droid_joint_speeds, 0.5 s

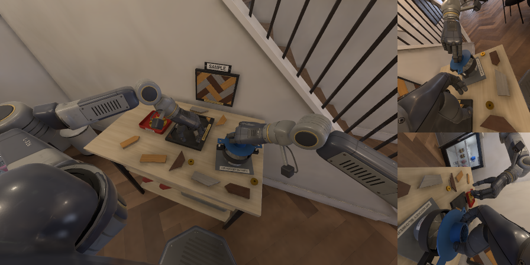R joints 41 84 -82 107 86 -50 -50, 480 -12 150, 56 12 -82, -22 98 0, 45, tips 16 15 125, 23 75 125, 7 75 125, -10 43 56, -22 42 51. L joints 69 95 -84 110 111 -60 -25, 419 177 151, -1 0 -100, -46 89 0, 38, tips 15 -20 125, 24 -73 125, 7 -73 126, -10 -40 66, -22 -40 59. Torso joints 496. Base. Head 20 47. Camera 108 29 557, 64 23 -73, 34 -94 0

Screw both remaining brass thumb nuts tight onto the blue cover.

[0.00, -0.01, -0.01, 0.00, -0.01, 0.01, 0.00, 0.69, -0.002, 0.001, -0.001, 0.000, 0.000, 0.000, 0.000, 0.000, 0.000, 0.000, 0.000, 0.000, 0.000, 0.000, 0.000, 0.00, 0.00, 0.00, 0.01, -0.01, 0.01, 0.01, 0.61, 0.000, 0.000, 0.000, 0.000, 0.000, 0.000, 0.000, 0.000, 0.000, 0.000, 0.000, 0.000, 0.000, 0.000, 0.000, 0.000, 0.000, 0.000, 0.000, 0.00, 0.00]
